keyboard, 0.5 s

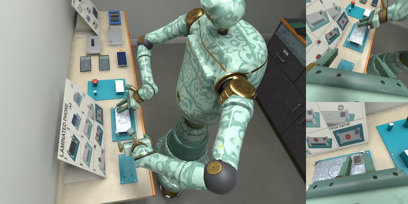R -122 974 735, -78 61 -13, -17 0 99, 34. L -33 874 481, -25 67 70, 95 1 32, 110. Base. Camera 1035, 5 78 63, 100 -7 0

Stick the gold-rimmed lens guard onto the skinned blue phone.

R> d1 r6 x2
